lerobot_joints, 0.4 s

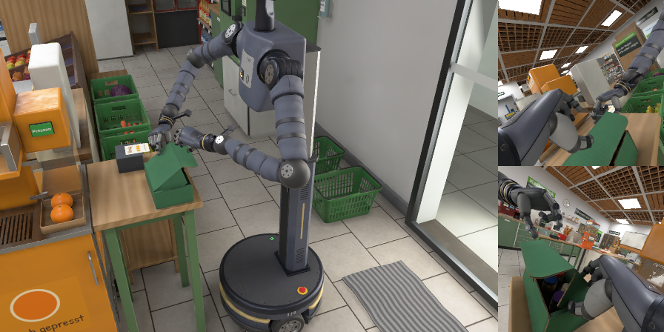R joints 40 56 -84 99 14 18 55, 450 -102 113, 11 64 -76, 60 57 57, 34, tips 15 14 124, 15 81 125, 6 44 74, -10 40 66, -21 40 59. L joints 13 50 -59 129 -19 -17 66, 386 12 206, 34 -61 -72, -57 48 -67, 33, tips 15 -14 125, 15 -80 125, 6 -43 75, -10 -40 66, -21 -39 60. Torso joints 870. Base. Camera 620 1450 1017, -28 -80 -54, -94 33 -1
{"right_j1.pos": 39.8, "right_j2.pos": 56.5, "right_j3.pos": -83.7, "right_j4.pos": 99.3, "right_j5.pos": 14.1, "right_j6.pos": 17.8, "right_j7.pos": 55.2, "right_grip.pos": 35, "right_thumb_x.pos": 15.2, "right_thumb_y.pos": 13.5, "right_thumb_z.pos": 124.1, "right_index_x.pos": 14.6, "right_index_y.pos": 81.0, "right_index_z.pos": 125.3, "right_middle_x.pos": 5.8, "right_middle_y.pos": 43.6, "right_middle_z.pos": 74.2, "right_ring_x.pos": -9.9, "right_ring_y.pos": 40.2, "right_ring_z.pos": 65.8, "right_little_x.pos": -21.1, "right_little_y.pos": 39.5, "right_little_z.pos": 59.4, "left_j1.pos": 13.1, "left_j2.pos": 49.7, "left_j3.pos": -58.5, "left_j4.pos": 128.8, "left_j5.pos": -19.0, "left_j6.pos": -16.6, "left_j7.pos": 66.4, "left_grip.pos": 34, "left_thumb_x.pos": 14.9, "left_thumb_y.pos": -13.8, "left_thumb_z.pos": 124.6, "left_index_x.pos": 15.0, "left_index_y.pos": -80.3, "left_index_z.pos": 125.4, "left_middle_x.pos": 6.1, "left_middle_y.pos": -43.4, "left_middle_z.pos": 74.5, "left_ring_x.pos": -9.7, "left_ring_y.pos": -40.0, "left_ring_z.pos": 66.4, "left_little_x.pos": -21.2, "left_little_y.pos": -39.0, "left_little_z.pos": 59.7, "t1.pos": 870.3, "forward.pos": 0.0, "left.pos": 0.0, "turn_left.pos": 0.0}

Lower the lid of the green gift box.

{"right_j1.pos": 41.0, "right_j2.pos": 56.5, "right_j3.pos": -84.8, "right_j4.pos": 99.1, "right_j5.pos": 13.7, "right_j6.pos": 17.6, "right_j7.pos": 56.0, "right_grip.pos": 31, "right_thumb_x.pos": 15.1, "right_thumb_y.pos": 13.4, "right_thumb_z.pos": 124.1, "right_index_x.pos": 15.6, "right_index_y.pos": 72.1, "right_index_z.pos": 125.2, "right_middle_x.pos": 6.6, "right_middle_y.pos": 43.6, "right_middle_z.pos": 73.4, "right_ring_x.pos": -10.0, "right_ring_y.pos": 40.2, "right_ring_z.pos": 65.6, "right_little_x.pos": -20.8, "right_little_y.pos": 39.6, "right_little_z.pos": 59.5, "left_j1.pos": 14.7, "left_j2.pos": 36.3, "left_j3.pos": -64.5, "left_j4.pos": 123.4, "left_j5.pos": -22.1, "left_j6.pos": -23.9, "left_j7.pos": 61.2, "left_grip.pos": 34, "left_thumb_x.pos": 14.8, "left_thumb_y.pos": -13.9, "left_thumb_z.pos": 124.6, "left_index_x.pos": 15.0, "left_index_y.pos": -80.4, "left_index_z.pos": 125.4, "left_middle_x.pos": 6.1, "left_middle_y.pos": -43.4, "left_middle_z.pos": 74.0, "left_ring_x.pos": -9.7, "left_ring_y.pos": -40.0, "left_ring_z.pos": 65.9, "left_little_x.pos": -20.4, "left_little_y.pos": -39.0, "left_little_z.pos": 59.3, "t1.pos": 870.2, "forward.pos": 0.0, "left.pos": 0.0, "turn_left.pos": 0.0}
